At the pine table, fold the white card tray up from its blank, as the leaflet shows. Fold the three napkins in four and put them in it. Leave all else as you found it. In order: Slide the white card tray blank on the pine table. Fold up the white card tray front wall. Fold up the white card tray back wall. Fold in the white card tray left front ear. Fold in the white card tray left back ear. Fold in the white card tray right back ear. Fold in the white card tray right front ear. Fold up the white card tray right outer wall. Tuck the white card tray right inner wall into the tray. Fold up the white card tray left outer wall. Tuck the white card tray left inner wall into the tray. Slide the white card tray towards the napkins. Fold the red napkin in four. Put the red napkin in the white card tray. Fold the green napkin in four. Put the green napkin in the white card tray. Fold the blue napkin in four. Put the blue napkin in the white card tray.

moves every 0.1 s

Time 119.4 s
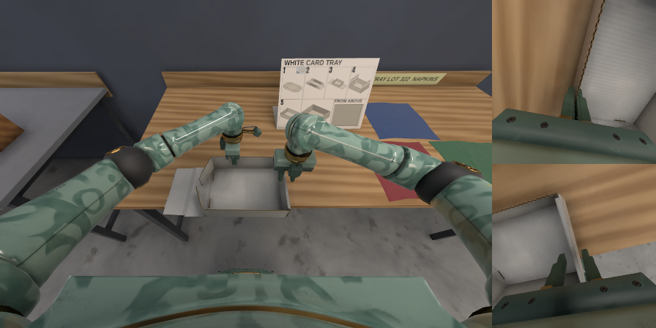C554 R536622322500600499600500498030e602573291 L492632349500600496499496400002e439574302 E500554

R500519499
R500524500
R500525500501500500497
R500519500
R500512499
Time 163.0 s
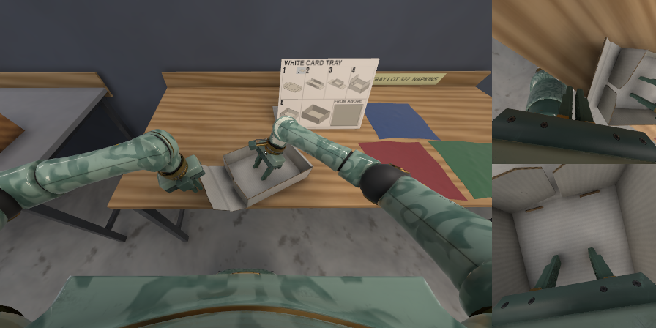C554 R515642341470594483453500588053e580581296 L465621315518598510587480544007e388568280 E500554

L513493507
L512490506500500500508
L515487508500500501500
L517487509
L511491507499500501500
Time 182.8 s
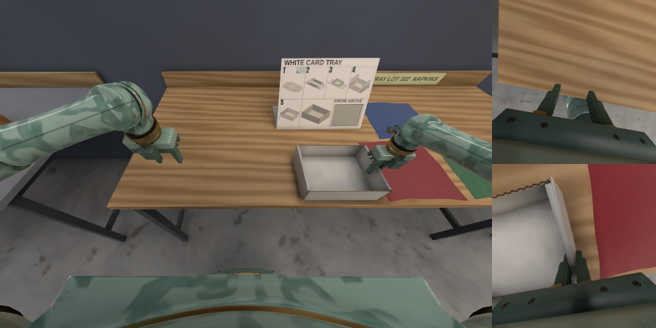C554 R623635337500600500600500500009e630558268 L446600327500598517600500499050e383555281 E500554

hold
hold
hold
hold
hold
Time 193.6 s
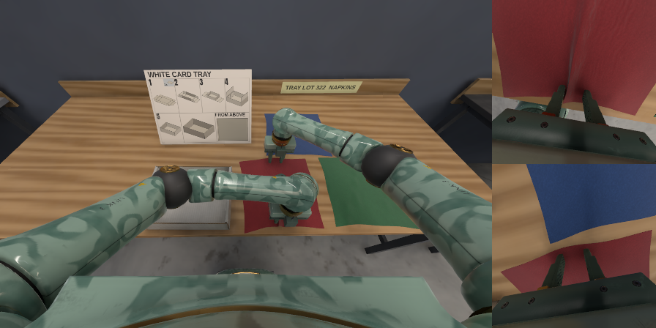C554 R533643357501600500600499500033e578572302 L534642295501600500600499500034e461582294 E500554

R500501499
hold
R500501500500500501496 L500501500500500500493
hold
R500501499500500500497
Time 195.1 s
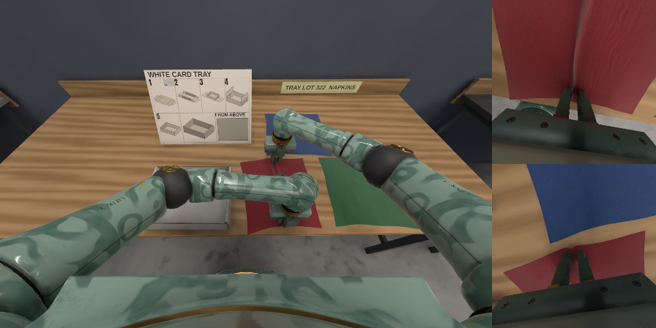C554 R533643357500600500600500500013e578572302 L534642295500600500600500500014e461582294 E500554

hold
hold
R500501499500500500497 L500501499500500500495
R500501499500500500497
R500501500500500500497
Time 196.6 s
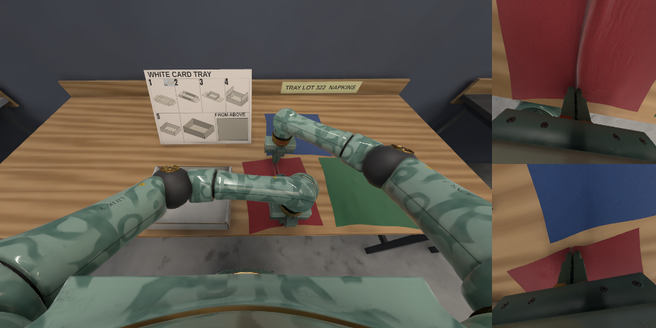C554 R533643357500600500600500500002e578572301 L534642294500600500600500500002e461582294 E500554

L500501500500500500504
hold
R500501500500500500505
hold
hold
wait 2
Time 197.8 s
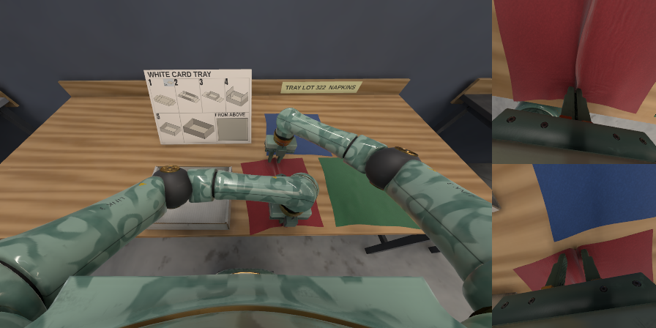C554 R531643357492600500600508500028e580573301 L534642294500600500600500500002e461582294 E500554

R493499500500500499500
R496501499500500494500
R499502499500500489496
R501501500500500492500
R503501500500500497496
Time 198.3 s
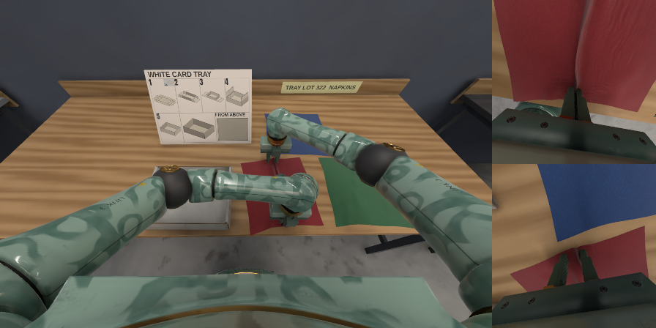C554 R530643357504600500600496500020e574572302 L534642294500600500600500500002e462582294 E500554

R505501499
R505501499500500500496
R504501500
R504501500500500500496
R504501499
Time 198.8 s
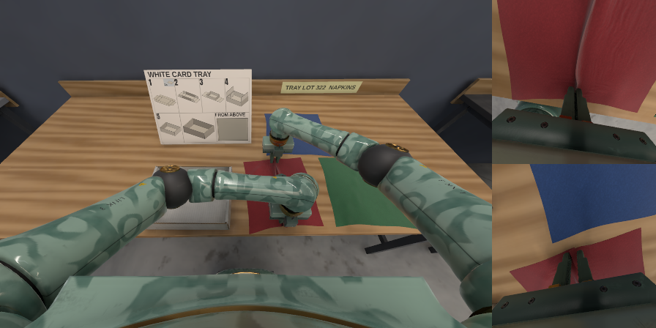C554 R533643357504600500600496500013e576572302 L534642295500600500600500500002e461582294 E500554

R504501499500500500497
hold
R501501500500500500497
hold
R500501499500500500497
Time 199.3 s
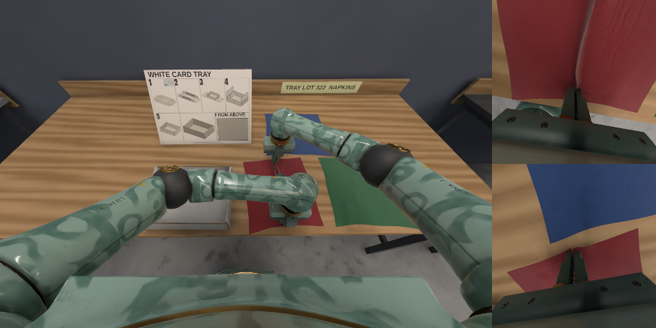C554 R533643357504600500600496500002e577572302 L534642295500600500600500500002e461582294 E500554

hold
hold
R500498500500500502500
R499495500500500504510
R497495500
R494498499500500501518
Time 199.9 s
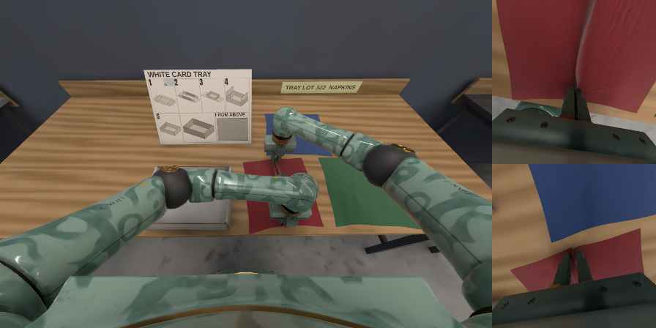C554 R533642357500600500600500500012e578572302 L534642294500600500600500500002e461582294 E500554

R491499499
R491500500
R494499500
hold
hold
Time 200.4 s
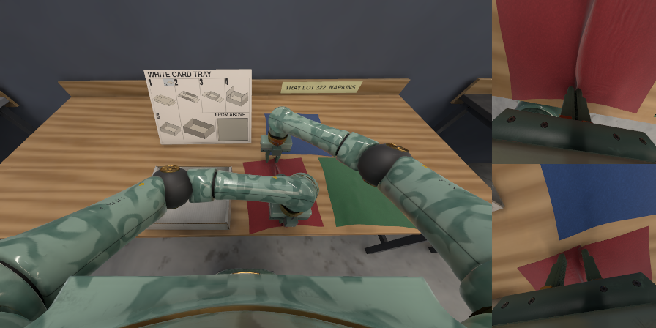C554 R529641357500600500600500500030e576572302 L534642294500600500600500500002e461582294 E500554

hold
R502502500500500498496
R503504500500500496500
R501503499500500497497
R500502499500500499496
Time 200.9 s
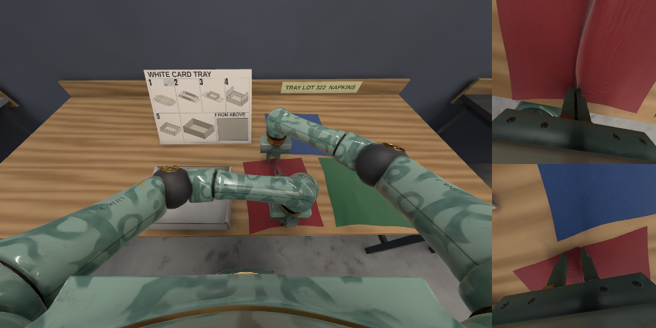C554 R530643357504600500600496500022e574572302 L534642294500600500600500500002e461582294 E500554

R502501500
R503500500500500500496
R503501500
R503501500500500500496
hold
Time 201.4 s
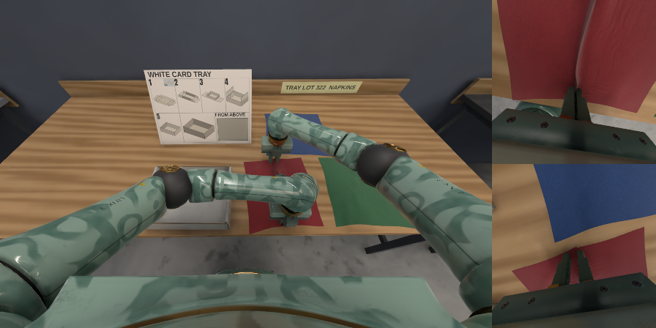C554 R531643357504600500600496500014e575572302 L534642295500600500600500500002e461582294 E500554

hold
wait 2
R502501499500500501496
R503501499500500502500
R503501500500500502497
R503501500
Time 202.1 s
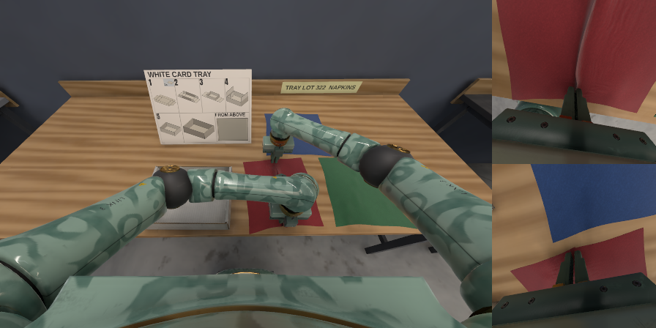C554 R532643357501600500600499500005e577572302 L534642295500600500600500500002e461582294 E500554

R502502500500500501497
R502502500
hold
hold
hold
R500498499
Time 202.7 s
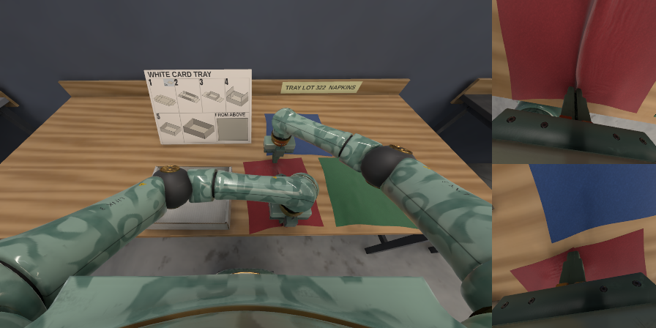C554 R533643357500600500600500500000e578572302 L534642295500600500600500500002e461582294 E500554

R499496498500500500530
R497495497
R495497496500500500540
R495499496500500500528
R496501496
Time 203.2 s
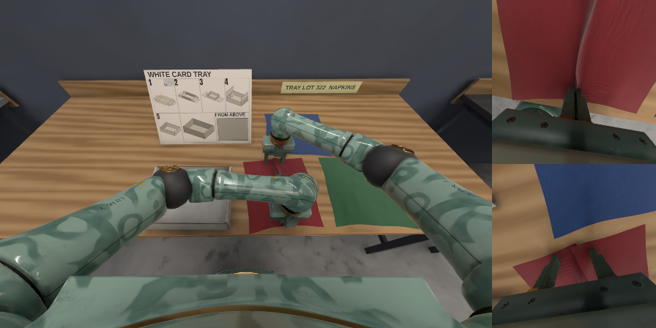C554 R531641355500600501600500500058e578572301 L534642294500600500600500500002e461582294 E500554

R498502498
R500503499
R500503499
R500502500
R500501500
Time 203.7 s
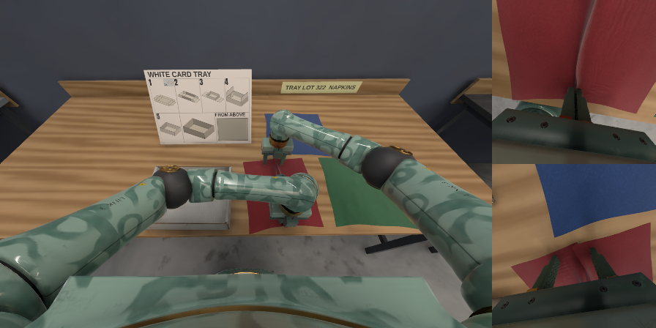C554 R531643355500600500600500500058e578573301 L534642294500600500600500500002e461582294 E500554

hold
hold
R500501500500500501497
hold
hold
R500501500500500500497
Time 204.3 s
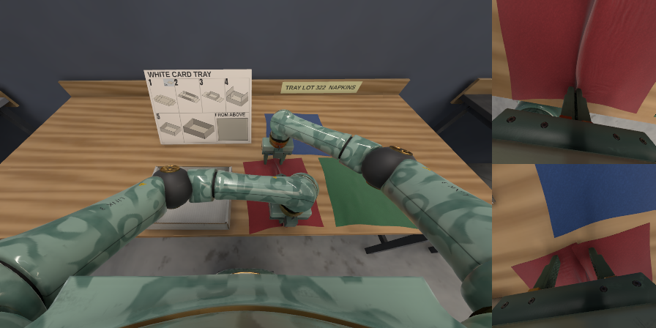C554 R531643355500600501600500500052e578573301 L534642295500600500600500500002e461582294 E500554

hold
hold
R500501499500500500497
hold
hold
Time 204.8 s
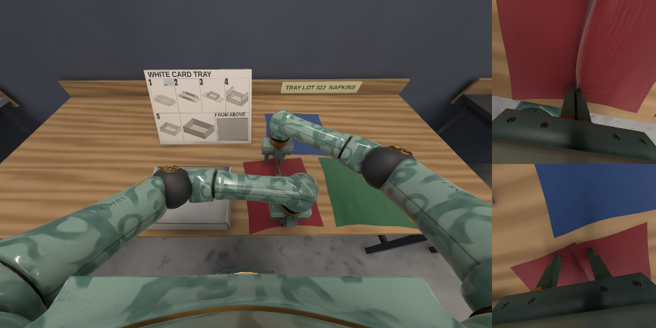C554 R531643355501600501600499500049e578573301 L534642294500600500600500500002e461582294 E500554

R499501500499500501497
hold
hold
hold
R500501499500500500497
R500501499500500500496
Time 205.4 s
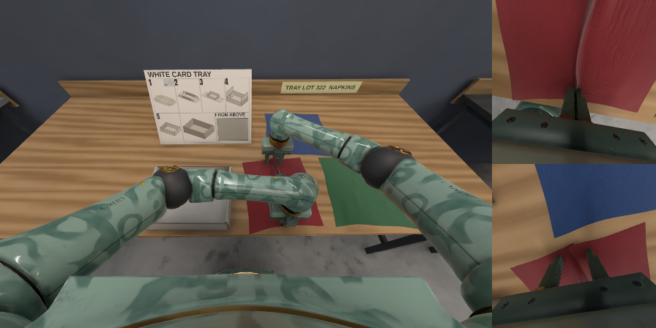C554 R531643355500600500600500500044e577573301 L534642295500600500600500500002e461582294 E500554

hold
hold
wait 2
R498501500500500501494
R496501500
R494501499500500500493
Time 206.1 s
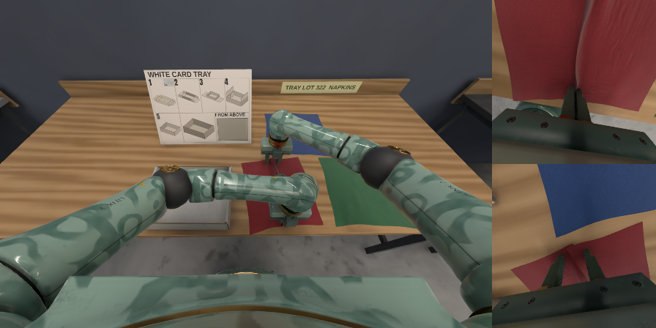C554 R530643355500600500600500500037e577573301 L534642295500600500600500500002e461582294 E500554

R494501499
R495501500500500500493
R495501500
R495501500500500501493
R495501500
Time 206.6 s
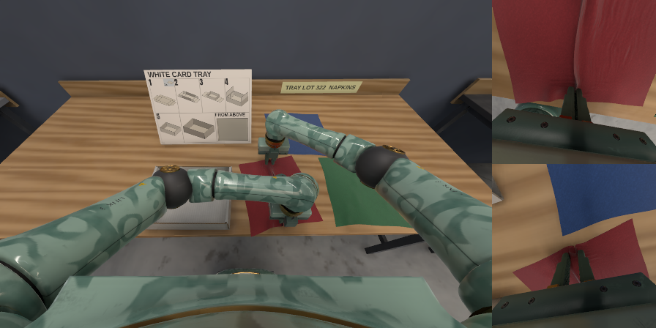C554 R527643355500600500600500500016e575573302 L534642295500600500600500500002e461582294 E500554

R495501499500500500494
R494501499
R495501500500500500496
R495501500
R497502500500500500497
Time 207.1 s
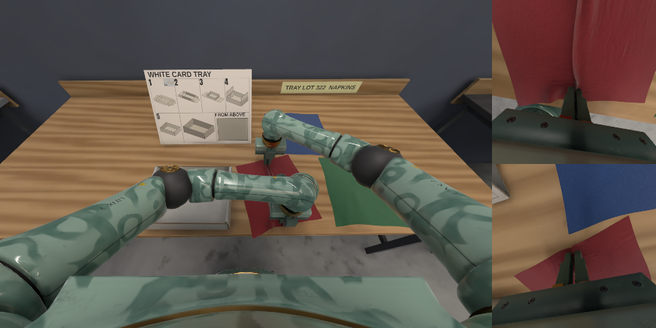C554 R524643355500600501600500500002e572573302 L534642295500600500600500500002e461582294 E500554

hold
hold
R501496499
R503490499
R506489500500500501504
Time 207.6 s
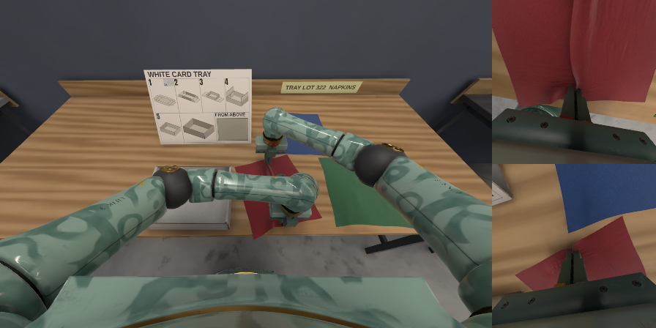C554 R525640355500600501600500500002e574572302 L534642294500600500600500500002e461582294 E500554

R508491500
R510495500
R511498500
R511502500
R510505500
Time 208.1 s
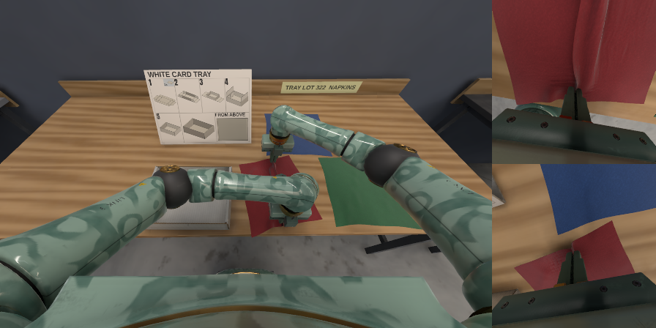C554 R530639355500600500600500500002e579571302 L534642294500600500600500500002e461582294 E500554

R511507501
R512507501
R513506500
R512504499
R507502499500500499500
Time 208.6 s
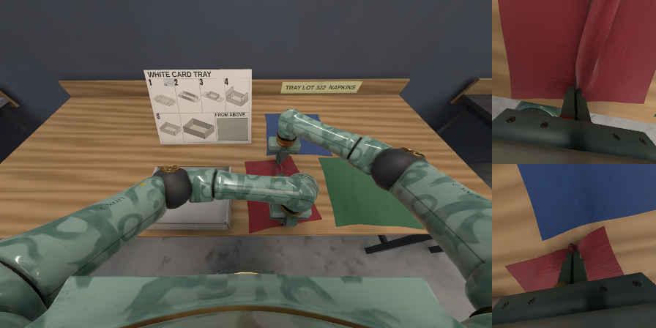C554 R537642355499600500600501500002e583573300 L534642295500600500600500500002e461582294 E500554

hold
R500500500
hold
R500500500500500500512
R497500500
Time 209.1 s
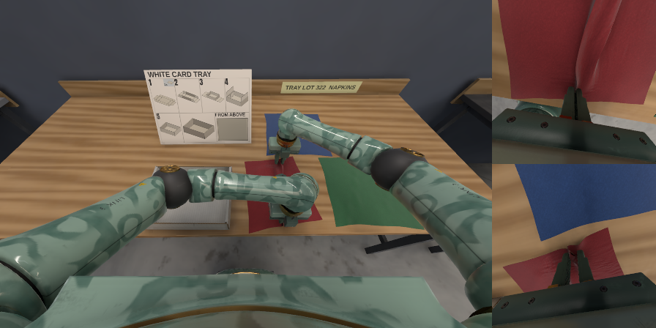C554 R537642355500600500600500500014e583573300 L534642294500600500600500500002e461582294 E500554

R494499500500500500518
R491499500
R490499500500500500515
R491500500
R492500500500500498500
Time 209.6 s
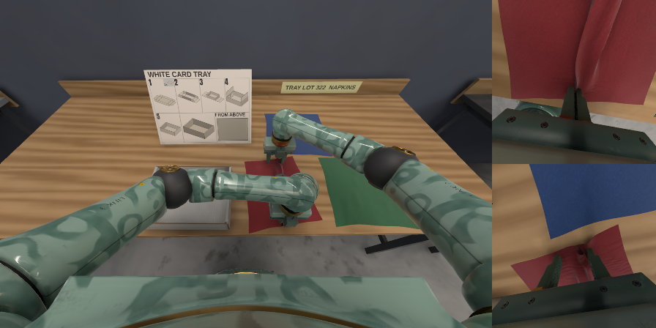C554 R532642355501600500600499500047e579573301 L534642294500600500600500500002e461582294 E500554

R495500499500500497500
R498500500500500497500
hold
hold
R500500499
hold
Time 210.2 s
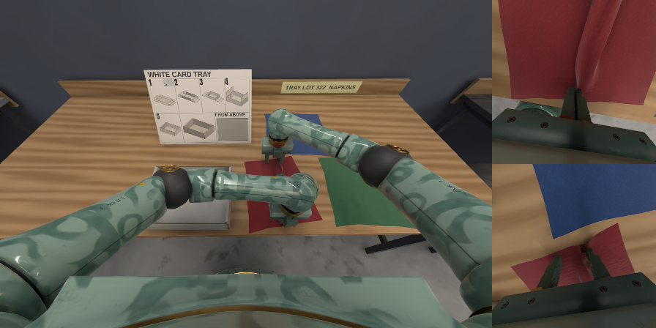C554 R531643355504600500600496500047e576572302 L534642294500600500600500500002e461582294 E500554

hold
hold
R501500500500500500497
R502500500500500500496
R503500500
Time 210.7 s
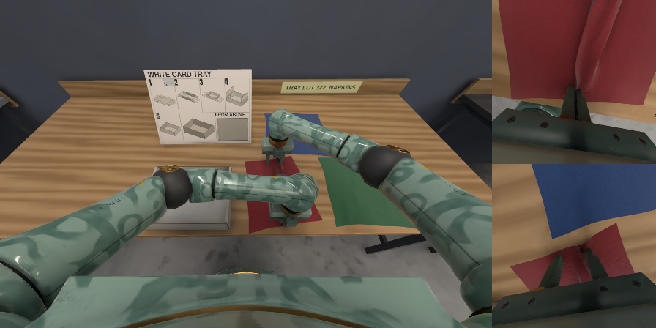C554 R532643355504600500600496500043e577572301 L534642294500600500600500500002e461582294 E500554

R503500499500500499497
hold
R502500500500500499497
hold
R501500500500500500497
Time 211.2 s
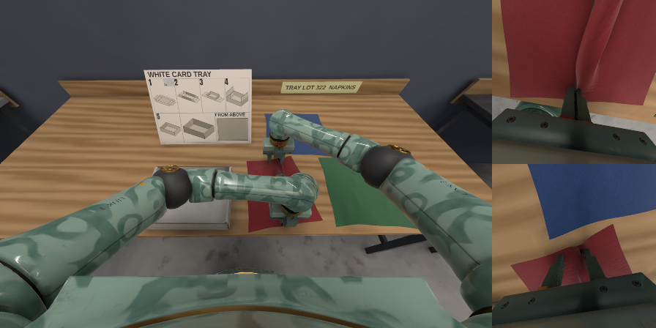C554 R533643355506600500600494500037e577572301 L534642294500600500600500500002e461582294 E500554

hold
hold
R501500499500500500495
R502500499
R503500500500500499495
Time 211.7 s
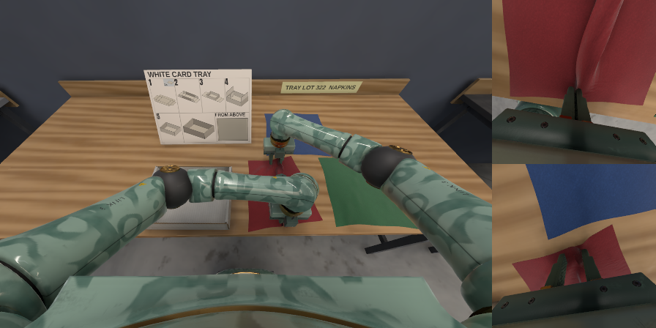C554 R533643355505600500600495500030e578572301 L534642294500600500600500500002e461582294 E500554

R503500500
R503500500500500499495
R503500500
R503500500500500499495
R503500500
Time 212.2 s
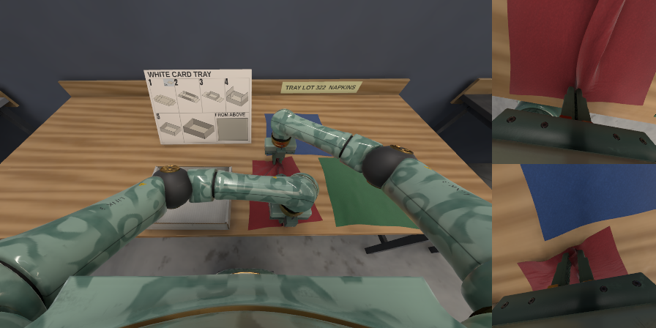C554 R535643355507600500600493500015e578572301 L534642294500600500600500500002e461582294 E500554

R503500499500500500495
R503500499
R504501500500500501497
R504501500
R503502500500500501497
